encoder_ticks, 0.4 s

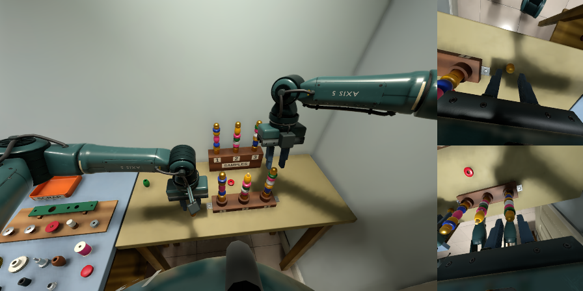R joints 106 26 -111 88 -67 86 44, 460 -121 973, -20 -4 -98, 21 -98 0, 28. L joints 74 39 -96 113 -108 81 -91, 380 124 833, 0 0 -100, -21 98 0, 33. Torso joints 393. Base. Camera 113 9 1329, 75 8 -65, 11 -99 0
3249,2346,789,3049,1286,3022,2549,28,2888,2487,960,3337,819,2969,1014,33,393,0,0,2048

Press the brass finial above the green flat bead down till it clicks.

3249,2346,789,3049,1286,3022,2549,0,2888,2487,960,3337,819,2969,1014,33,393,0,0,2048
